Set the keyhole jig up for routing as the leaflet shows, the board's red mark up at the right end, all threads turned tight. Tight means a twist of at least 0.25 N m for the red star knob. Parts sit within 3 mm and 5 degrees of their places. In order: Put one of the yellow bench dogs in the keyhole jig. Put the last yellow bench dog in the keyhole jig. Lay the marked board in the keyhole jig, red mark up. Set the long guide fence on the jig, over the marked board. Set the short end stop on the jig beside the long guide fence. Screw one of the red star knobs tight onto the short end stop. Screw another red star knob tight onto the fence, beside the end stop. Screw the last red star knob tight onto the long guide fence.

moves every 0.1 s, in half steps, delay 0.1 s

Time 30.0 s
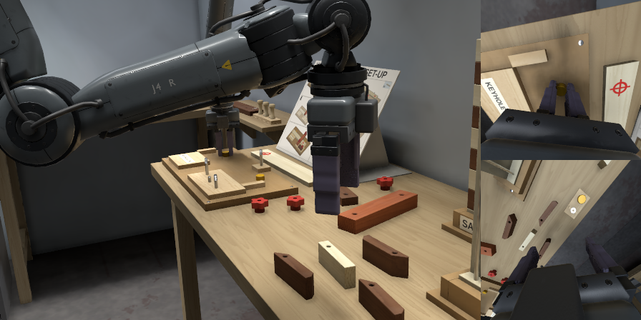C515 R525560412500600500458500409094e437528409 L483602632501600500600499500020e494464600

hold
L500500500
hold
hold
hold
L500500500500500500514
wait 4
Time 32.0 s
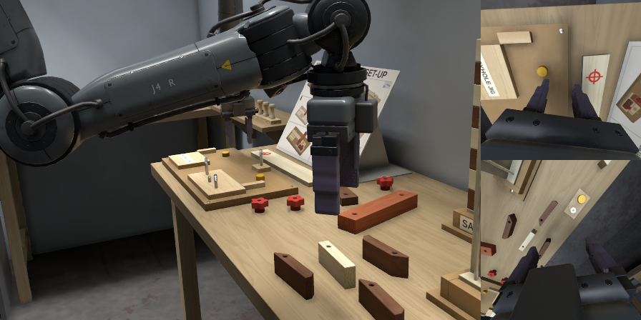C515 R525560412500600500458500409094e437528409 L497592628501600500599499515053e496452600

L597502475501468502500
L572514480501478502500
L546522487500488500500
L521522494
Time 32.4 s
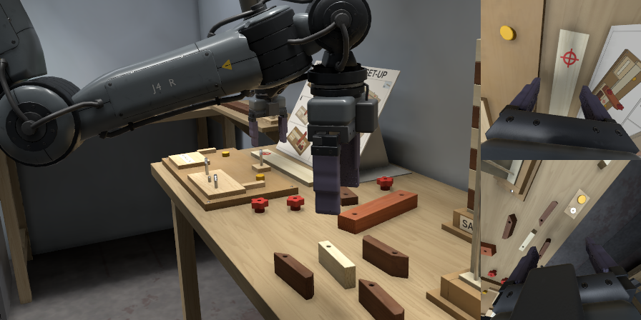C515 R525560412500600500458500409094e437528409 L516594623500600500594500535077e498453600

L508514497
L500508500
hold
L498502501
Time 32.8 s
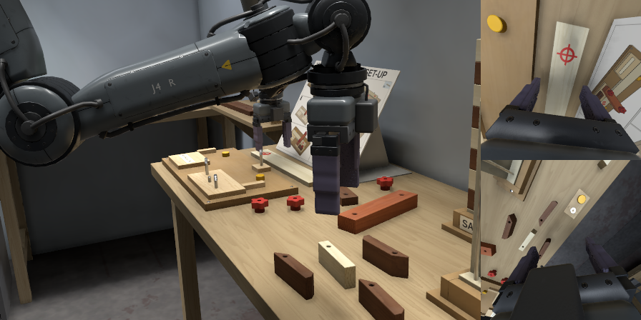C515 R525560412500600500458500409094e437528409 L518597623500600500593500536077e499456599

L500502500
hold
hold
L505500485
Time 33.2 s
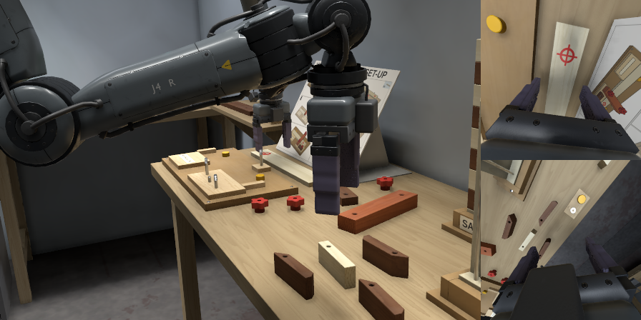C515 R525560412500600500458500409094e437528409 L518597623500600500593500536077e499457599

L512500470
L518502457
L521504447
L524508444
